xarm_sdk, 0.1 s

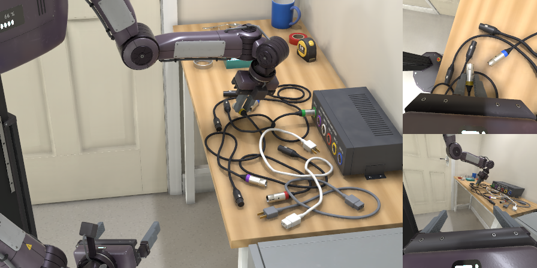R 410 -43 111, -34 93 -15, 91 36 22, 110. L 278 565 48, -41 0 -91, 51 83 -23, 17. Camera 1126 -755 992, -50 67 -55, 80 60 0
right.set_servo_cartesian([410.3, -42.7, 111.0, 123.7, -74.6, 167.2])
right.set_gripper_position(850)
left.set_servo_cartesian([278.2, 565.4, 48.3, -165.9, -19.7, 143.3])
left.set_gripper_position(135)

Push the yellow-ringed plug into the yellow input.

right.set_servo_cartesian([410.9, -43.0, 110.4, 123.5, -74.6, 167.3])
left.set_servo_cartesian([290.8, 580.9, 54.8, -176.8, -15.9, 139.6])
left.set_gripper_position(67)
